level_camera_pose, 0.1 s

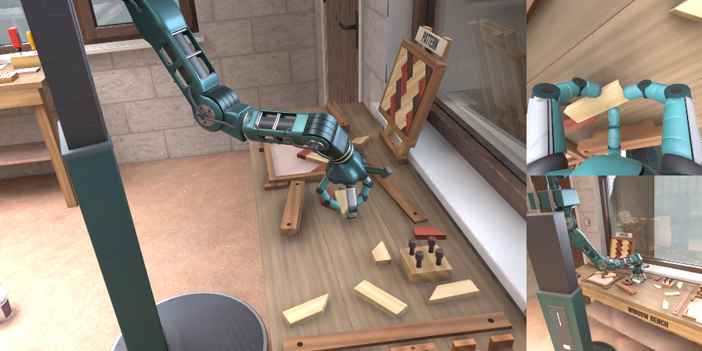R 140 649 970, 0 100 0, -84 0 -54, 35, tips 0 -29 137, 20 12 136, -22 13 137. Base. Camera 1479, -5 48 88, 100 10 0
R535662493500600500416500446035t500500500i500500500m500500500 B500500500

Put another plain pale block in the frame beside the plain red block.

R534652498500600500420500440020t500503499i498499499m504497498
